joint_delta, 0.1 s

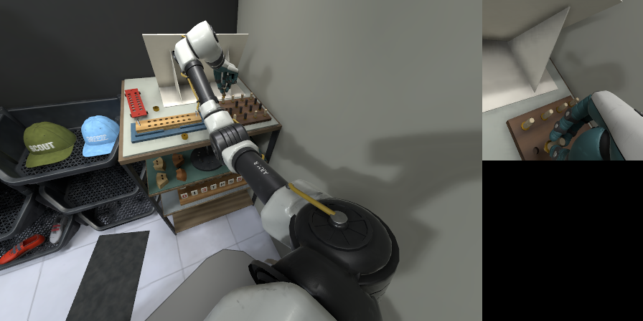R joints 71 19 59 -27 -102 52, 608 -510 122, 1 -5 -100, 19 -98 5, 3, tips 15 36 124, 24 53 125, 7 55 125, -10 41 59, -21 41 53. Torso joints 244. Base. Head -46 45. Camera 110 -63 456, 40 -51 -76, -71 -70 9

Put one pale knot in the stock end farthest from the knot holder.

R496459548495489441497t501507497i499496498m500496498r500501499l501499500 B500500500
